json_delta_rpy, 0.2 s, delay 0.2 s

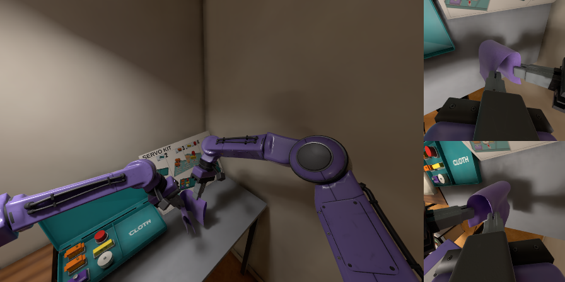R 542 -60 959, -24 39 -89, 47 -76 -46, 2. L 517 8 960, 7 -46 -89, 12 -88 46, 2. Base. Camera 139 -22 1426, 85 -21 -47, -24 -97 0

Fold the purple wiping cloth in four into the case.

{"right": {"position": {"x": 0.2, "y": 8.7, "z": 0.0}, "rotation": {"roll": 0.4, "pitch": 0.2, "yaw": -2.9}, "grip": 0.05}, "left": {"position": {"x": 2.9, "y": 0.3, "z": -0.2}, "rotation": {"roll": -1.1, "pitch": -0.4, "yaw": 2.3}, "grip": 0.05}}
